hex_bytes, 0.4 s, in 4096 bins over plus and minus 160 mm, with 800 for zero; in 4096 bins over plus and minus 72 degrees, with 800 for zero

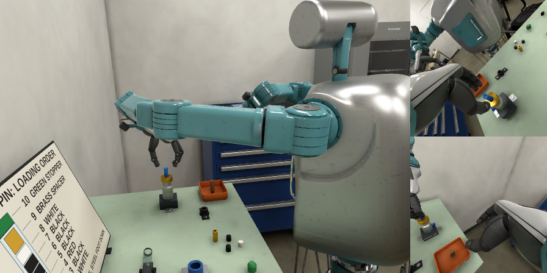R 47 299 1054, -43 83 -35, -63 0 78, 32, tips 15 14 125, 15 79 126, 6 43 74. L -143 340 923, -1 100 0, -100 -1 -3, 41, tips 15 -19 124, 21 -77 125, 4 -74 125. Base. Camera 493, -1 27 96, 100 4 0

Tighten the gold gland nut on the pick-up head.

800800800800800800AAF80080080080080080080080080097C6926257297297BC3737FD88A80D80077C80180076580E800800800
